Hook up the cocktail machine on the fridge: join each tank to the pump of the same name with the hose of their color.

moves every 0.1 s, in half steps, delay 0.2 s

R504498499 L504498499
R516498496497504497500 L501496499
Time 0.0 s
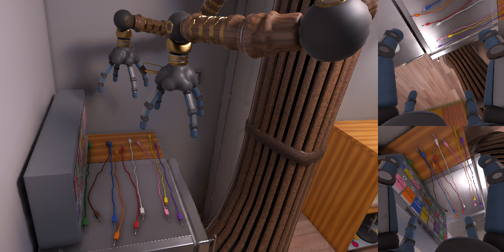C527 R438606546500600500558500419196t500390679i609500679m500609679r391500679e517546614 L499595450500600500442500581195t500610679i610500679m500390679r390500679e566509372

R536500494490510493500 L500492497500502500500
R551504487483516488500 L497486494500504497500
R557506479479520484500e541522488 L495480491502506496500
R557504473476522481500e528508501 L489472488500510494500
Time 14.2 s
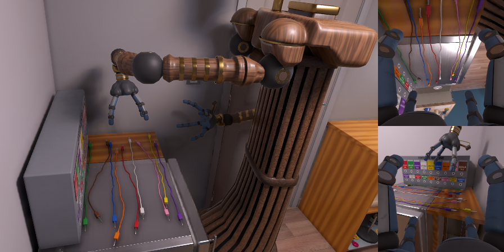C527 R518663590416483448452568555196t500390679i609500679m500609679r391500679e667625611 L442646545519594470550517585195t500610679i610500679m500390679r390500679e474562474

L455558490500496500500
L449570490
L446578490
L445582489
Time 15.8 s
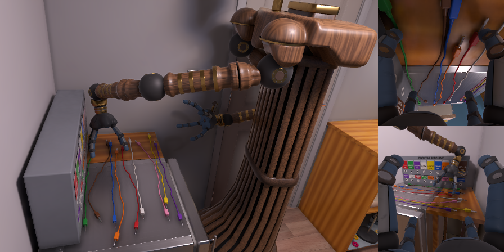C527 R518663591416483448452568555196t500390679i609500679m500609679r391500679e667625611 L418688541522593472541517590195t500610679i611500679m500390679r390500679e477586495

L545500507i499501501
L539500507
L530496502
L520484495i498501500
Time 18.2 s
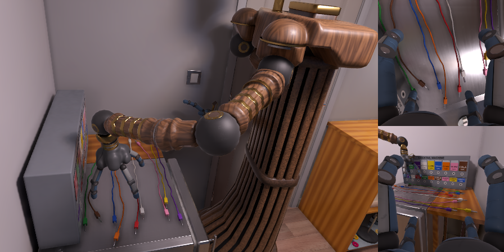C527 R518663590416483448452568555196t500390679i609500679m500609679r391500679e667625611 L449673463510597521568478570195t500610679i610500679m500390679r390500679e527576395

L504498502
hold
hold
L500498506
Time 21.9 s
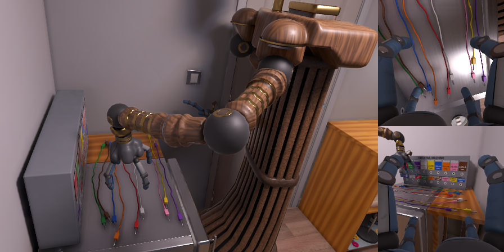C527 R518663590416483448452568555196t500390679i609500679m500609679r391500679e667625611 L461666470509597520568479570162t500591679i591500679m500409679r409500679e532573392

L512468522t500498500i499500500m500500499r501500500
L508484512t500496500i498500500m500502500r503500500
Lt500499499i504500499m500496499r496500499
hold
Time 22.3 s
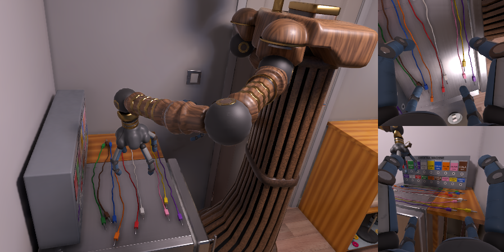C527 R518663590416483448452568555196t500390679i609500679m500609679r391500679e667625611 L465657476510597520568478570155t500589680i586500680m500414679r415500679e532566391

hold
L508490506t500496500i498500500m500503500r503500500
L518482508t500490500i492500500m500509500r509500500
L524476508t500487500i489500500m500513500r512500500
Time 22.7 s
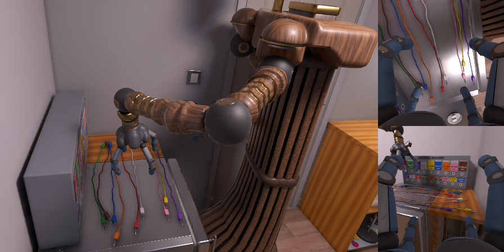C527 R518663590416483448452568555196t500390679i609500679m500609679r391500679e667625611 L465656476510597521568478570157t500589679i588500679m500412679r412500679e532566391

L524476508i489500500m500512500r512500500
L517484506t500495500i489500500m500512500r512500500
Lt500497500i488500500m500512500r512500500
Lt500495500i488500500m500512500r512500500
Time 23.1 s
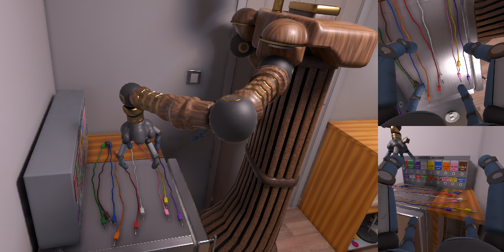C527 R518663590416483448452568555196t500390679i609500679m500609679r391500679e667625611 L470652477510597521568478570130t500576679i577500679m500426679r425500679e534563390

Lt500493500i488500500m500512500r512500500
Lt500489500i488500500m500512500r512500500
Lt500488500i488500500m500512500r512500500
L504498510503502500500t500488500i488500500m500512500r512500500
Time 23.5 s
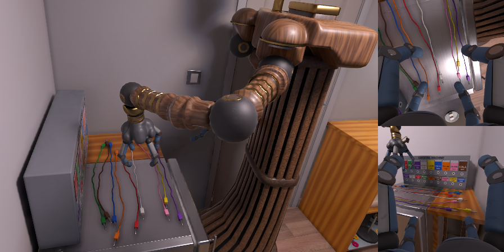C527 R518663590416483448452568555196t500390679i609500679m500609679r391500679e667625611 L470651477510597521568478570109t500569679i562500679m500440679r440500679e534563390

L505498523506502500500t500488500i487500500m500512500r512500500e494500503
L506498536510504499500t500488500i488500500m500510500r510500500e490496507
L509496553514506498500t500488500i494500500m500505500r505500500e481494509
L511496567518506496500t500499500i498500500e477490514
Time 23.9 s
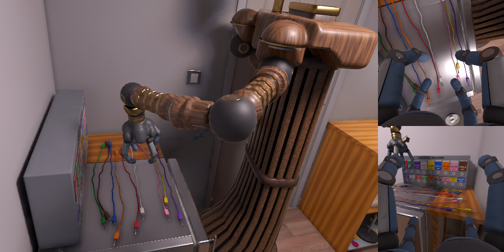C527 R518663590416483448452568555196t500390679i609500679m500609679r391500679e667626611 L471652480511597524569476568079t500553679i547500679m500455679r454500679e534563390

L514496578523506495500t500497499i492500498m500507498r507500498e471490516
L512488588526506495500t500496500i498500500m500501500r502500500e467480518
L516490598530504494500t500495500e466490519
Re500496500 L513482604531502495500t500496500m500498501e463484524
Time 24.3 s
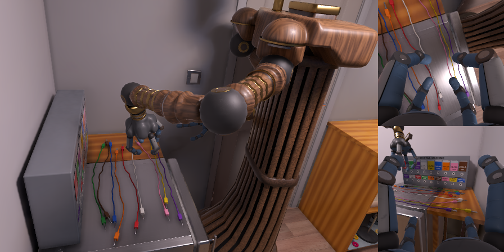C527 R518663590416483448452568556196t500390679i609500679m500609679r391500679e667625611 L473651496515592537571464560065t500546679i540500678m500461678r461500678e528560393

Re499500501 L513480606531500495500t500498499i496500499m500504499r504500499e458482529
L507478609533496494500t500499500i500501500m500499500r499500500e457480533
L500476608533492494500i501500500m500499500e455482537
L493476603530488497500e457482538
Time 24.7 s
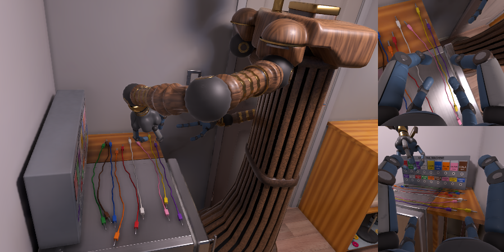C527 R518663590416483448452568555196t500390679i609500679m500609679r391500679e667625611 L476646520520580556570448549060t500541678i539500679m500461678r462500678e519556399

L485478597528484498500e458476537
L476482591524480499500e458476540
L467488581518476499500e458480546
L461496570514472500500e462480544
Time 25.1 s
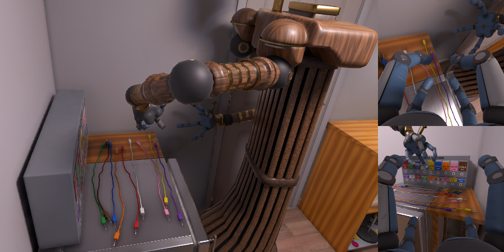C527 R518663590416483448452568555196t500390679i609500679m500609679r391500679e667625611 L473641543516566574563436543062t500541679i541500679m500460678r459500679e509550408

L455502557511470503500e465476544
L451510547506470506500e465478547
L448518535500470506500e466478549
L450520523496470507500
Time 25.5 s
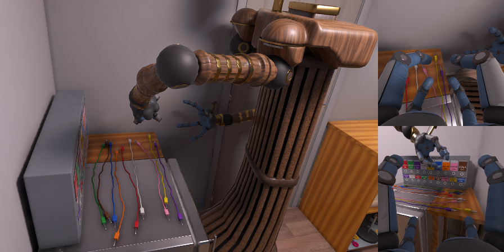C527 R518663590416483448452568555196t500390679i609500679m500609679r391500679e667625611 L463641558500558581554432549062t500541679i541500679m500460678r459500679e500544419

L452524510491472508500
L455526502490472507500
L456526495487474507500e478480543
L462524489487478507500e482482536
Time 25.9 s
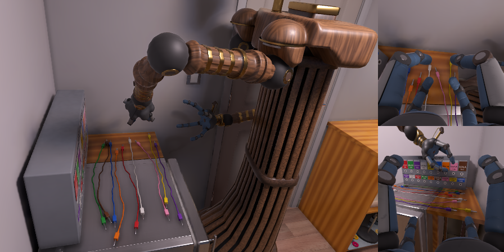C527 R518663590416483448452568555196t500390679i609500679m500609679r391500679e667625611 L451646562480561577545436562062t500541679i541500679m500460678r459500679e493540429

L471522487486480505500e485484534
L476518487487484504500e488486528
L482514487490488504500
L486510488491490505500
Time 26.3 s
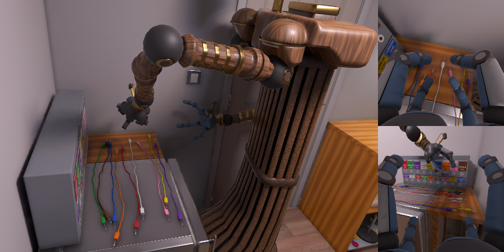C527 R518663590416483448452568555196t500390679i609500679m500609679r391500679e667625611 L442652559466567566536444575062t500541679i541500679m500460678r459500679e489536437

L493506493494494503500
hold
hold
L503498500499500501500
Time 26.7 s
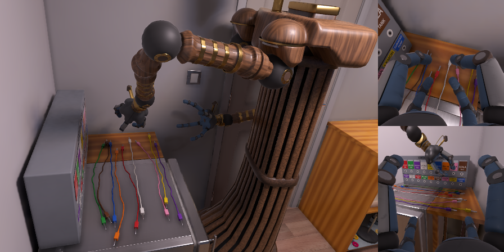C527 R518663590416483448452568555196t500390679i609500679m500609679r391500679e667625611 L439654557461569561533449579062t500541679i541500679m500460678r459500679e487534441

hold
hold
hold
hold
L501500499
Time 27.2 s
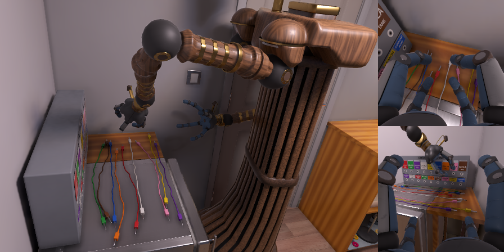C527 R518663590416483448452568555196t500390679i609500679m500609679r391500679e667625611 L439654556461569560533449580062t500541679i541500679m500460678r459500679e487533442

hold
hold
L503498500
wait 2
L493508501
L482518504
L466528508
L452536507500498500500
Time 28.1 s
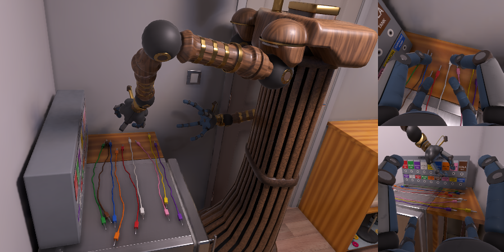C527 R518663590416483448452568555196t500390679i609500679m500609679r391500679e667625611 L438655556461569560533449580062t500541679i541500679m500460678r459500679e487534442

L439546508
L436550511
L447552509
L464550506
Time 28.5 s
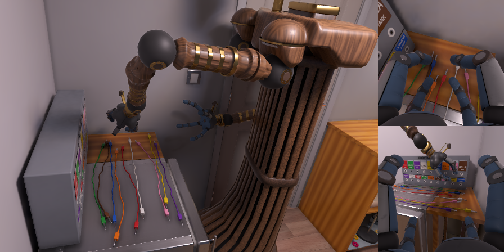C527 R518663590416483448452568555196t500390679i609500679m500609679r391500679e667625611 L427664558461570560532449580062t500541679i541500679m500460678r459500679e483542446

L482538501
L494526500
L501512499
L503502500
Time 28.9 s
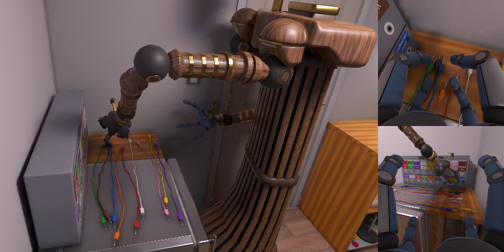C527 R518663590416483448452568555196t500390679i609500679m500609679r391500679e667625611 L418675560461570560532449580062t500541679i541500679m500460678r459500679e480553451

hold
hold
L497502494497502503500
L492504488493506504500
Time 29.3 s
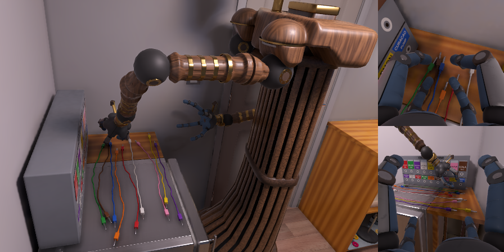C527 R518663590416483448452568555196t500390679i609500679m500609679r391500679e667625611 L418676560461569560532449580062t500541679i541500679m500460678r459500679e480555451

L484506480490512504500
L479510473487516507500
L477516470484520512500
L475524468484520512500
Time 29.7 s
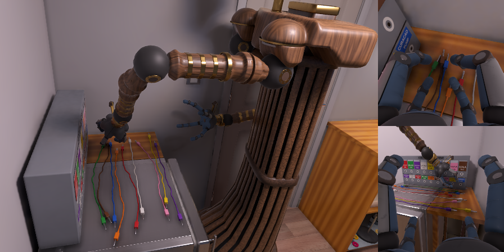C527 R518663590416483448452568555196t500390679i609500679m500609679r391500679e667625611 L416678557462571559538454580062t500541679i541500679m500460678r459500679e480553453

L479530473487516510500
L486536480490512507500
L493536490
L499530496499500501500
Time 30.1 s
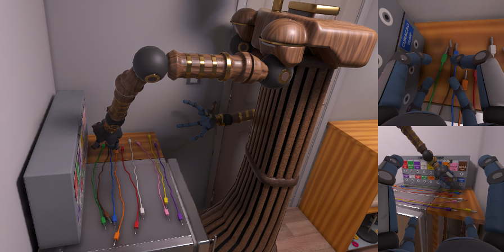C527 R518663590416483448452568555196t500390679i609500679m500609679r391500679e667625611 L410685550465575556553467578062t500541679i541500679m500460678r459500679e479554455

L501520499
L501510499
L505504487
L506500475
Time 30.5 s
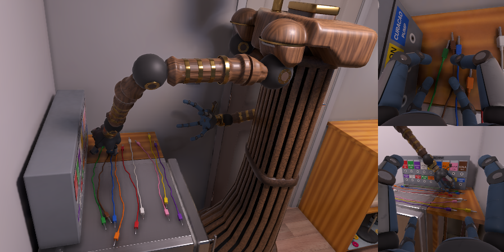C527 R518663590416483448452568555196t500390679i609500679m500609679r391500679e667625611 L409691549464575555555469578062t500541679i541500679m500460678r459500679e478560456

L507498463
L507498455
L507498452
L507498452
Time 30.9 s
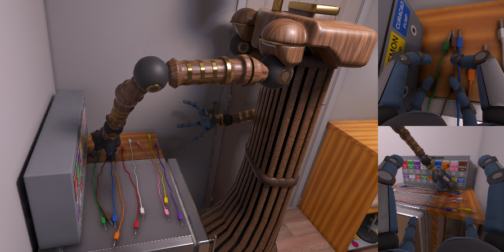C527 R518663590416483448452568555196t500390679i609500679m500609679r391500679e667625611 L410691543464575555555469578062t500541679i541500679m500460678r459500679e480561451

L508498454
L508498456
L507500455
L507500455
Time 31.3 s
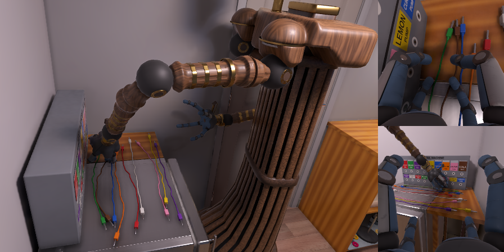C527 R518663590416483448452568555196t500390679i609500679m500609679r391500679e667625611 L411691532464575555555469578062t500541679i541500679m500460678r459500679e484561442

L507498463
L505496473
L504486490
L503472509
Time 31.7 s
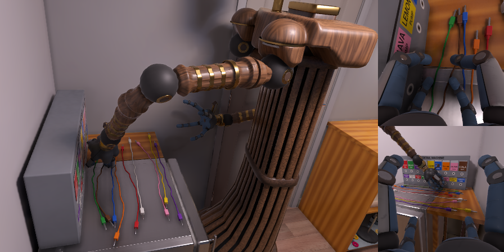C527 R518663590416483448452568555196t500390679i609500679m500609679r391500679e667625611 L413691523464575555555469578062t500541679i541500679m500460678r459500679e488561435

L505464534501500499500
L507466557503500497500
L505470575506498494500
L508478589510498490500
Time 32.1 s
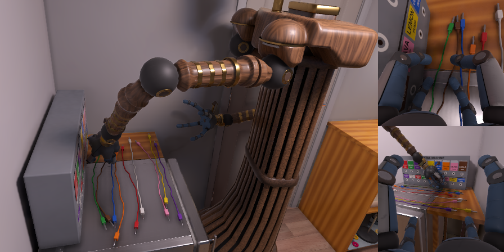C527 R518663590416483448452568555196t500390679i609500679m500609679r391500679e667625611 L413685527465575556554468577062t500541679i541500679m500460678r459500679e487557435

L509484594513496490500
L510488592514496489500
L511494584513498490500
L507496571510498493500
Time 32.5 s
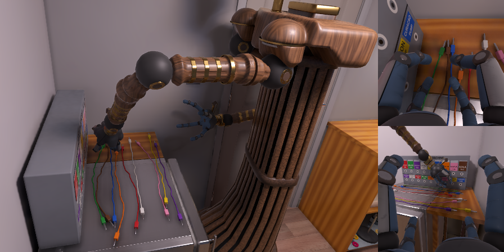C527 R518663590416483448452568555196t500390679i609500679m500609679r391500679e667625611 L415681546468573561550458576062t500541679i541500679m500460678r459500679e483555444

L504496551507498496500
L505498534506498497500
L502498514
hold
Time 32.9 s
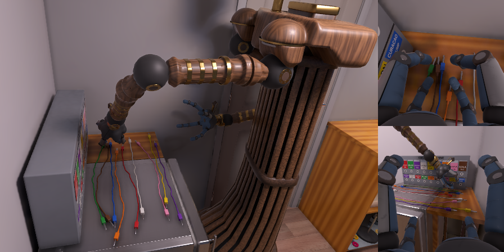C527 R518663590416483448452568555196t500390679i609500679m500609679r391500679e667625611 L416681561471570565546450573062t500541679i541500679m500460678r459500679e480559452

hold
L503498500
L501498499
L494502494496500501500
L486504488491500505500
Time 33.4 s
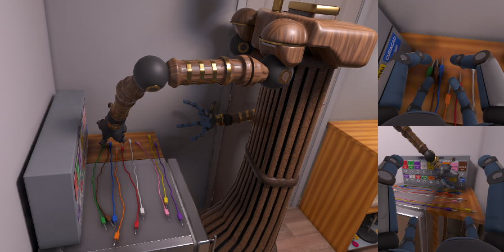C527 R518663590416483448452568555196t500390679i609500679m500609679r391500679e667625611 L416680562471569566546449573062t500541679i541500679m500460678r459500679e480561452

L479506481486498511500
L474510475483498514500
L474518478483498514500
L481528483484498512500
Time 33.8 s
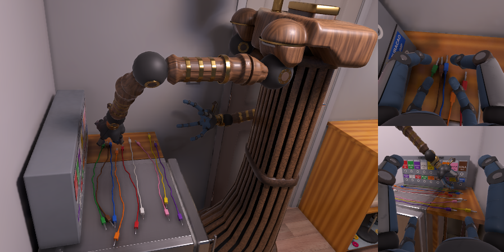C527 R518663590416483448452568555196t500390679i609500679m500609679r391500679e667625611 L413682559468572561547456576062t500541679i541500679m500460678r459500679e478557456

L492532491490498507500
L497532494
L503524497
L504512499
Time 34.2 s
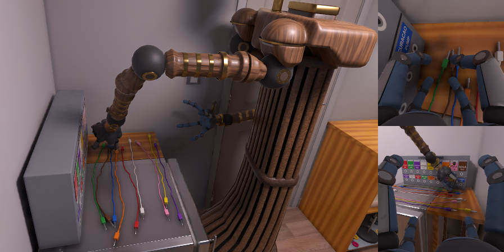C527 R518663590416483448452568555196t500390679i609500679m500609679r391500679e667625611 L408687555462575554550468580062t500541679i541500679m500460678r459500679e476556463

L501502499
hold
hold
L500502500r499499501
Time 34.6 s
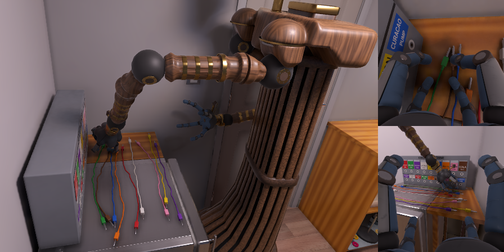C527 R518663590416483448452568555196t500390679i609500679m500609679r391500679e667625611 L408691555461575553550469581062t500541679i541500679m500460678r460501678e476559464

L500504500
hold
Lr497498501
hold
Lr496498502
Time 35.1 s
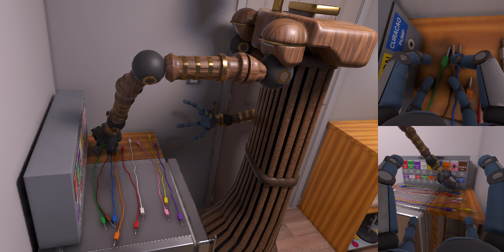C527 R518663590416483448452568555196t500390679i609500679m500609679r391500679e667625611 L408692555462576553549468581062t500541679i541500679m500460678r461501678e476559464

L501502499
L505500487r495497502
L506498475
L509498463
L512500461r494497502
L512500461r494497502
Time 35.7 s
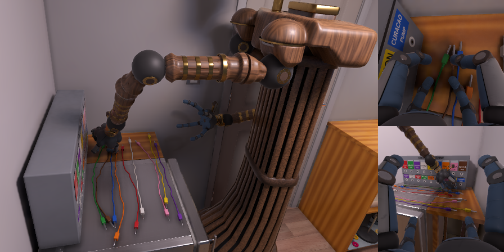C527 R518663590416483448452568555196t500390679i609500679m500609679r391500679e667625611 L408692552461576553549469581062t500541679i541500679m500460678r461501679e477559461

L512500461
L511500459
L512500461r493496501
L511500465
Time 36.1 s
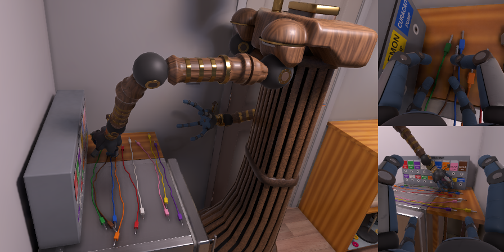C527 R518663590416483448452568555196t500390679i609500679m500609679r391500679e667625611 L410691544461575553549469581062t500541679i541500679m500460678r461501679e479559453

L508498470
L506488486
L506474503
L505464526503498497500r497498501
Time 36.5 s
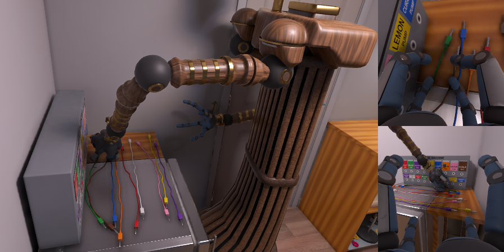C527 R518663590416483448452568555196t500390679i609500679m500609679r391500679e667625611 L412691536461575553549468581062t500541679i541500679m500460678r459500679e482559447

L510460546507494496500r503502500
L514466567512492492500r505503499
L515474580516490488500
L515484580517488489500
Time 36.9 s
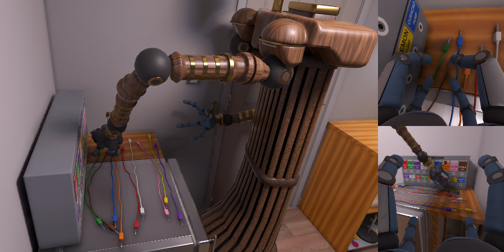C527 R518663590416483448452568555196t500390679i609500679m500609679r391500679e667625611 L413684541461575554547465581062t500541679i541500679m500460678r455497680e481553448

L514492567514490492500
L511494550511494495500
L508496531509496497500
L505498514504498499500
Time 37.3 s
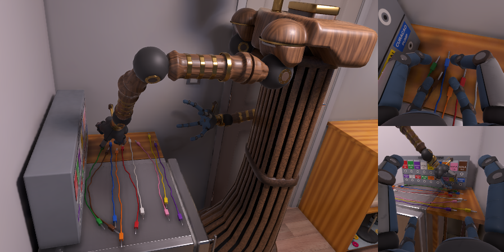C527 R518663590416483448452568555196t500390679i609500679m500609679r391500679e667625611 L416681558463571559537453580062t500541679i541500679m500460678r459500679e479555454

hold
hold
L503498500
L501500501t500498500i497500500m500502500r503500500
